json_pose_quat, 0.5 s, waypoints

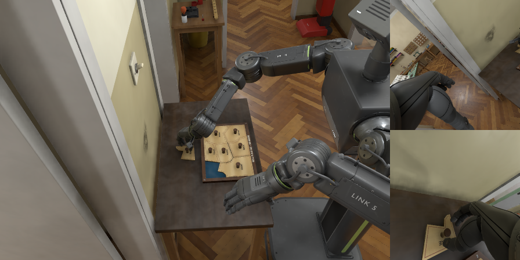R 621 -109 845, 0 0 -100, 77 -64 0, 35, tips 13 16 105, 20 63 106, 5 63 105, -8 34 55, -18 33 50. L 413 338 1175, 0 0 -100, -100 0 0, 81, tips 13 10 103, 18 -89 104, 3 -90 105, -11 -90 102, -24 -88 86. Base. Camera 484 696 1806, 8 -68 -73, -100 -5 -6
{"right": {"position": [0.621, -0.109, 0.845], "rotation": [0.001, -0.906, -0.423, 0.000], "gripper": 0.035, "thumb": [0.013, 0.016, 0.105], "index": [0.020, 0.063, 0.106], "middle": [0.005, 0.063, 0.105], "ring": [-0.008, 0.034, 0.055], "little": [-0.018, 0.033, 0.050]}, "left": {"position": [0.413, 0.338, 1.175], "rotation": [0.001, 0.707, -0.707, 0.000], "gripper": 0.081, "thumb": [0.013, 0.010, 0.103], "index": [0.018, -0.089, 0.104], "middle": [0.003, -0.090, 0.105], "ring": [-0.011, -0.090, 0.102], "little": [-0.024, -0.088, 0.086]}, "base": [0.000, 0.000, 0.000]}

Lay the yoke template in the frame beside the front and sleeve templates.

{"right": {"position": [0.621, -0.109, 0.827], "rotation": [0.000, -0.906, -0.424, -0.001], "gripper": 0.020, "thumb": [0.013, 0.025, 0.105], "index": [0.020, 0.056, 0.106], "middle": [0.005, 0.058, 0.105], "ring": [-0.008, 0.034, 0.054], "little": [-0.018, 0.033, 0.049]}, "left": {"position": [0.414, 0.339, 1.175], "rotation": [0.000, 0.707, -0.707, -0.001]}}
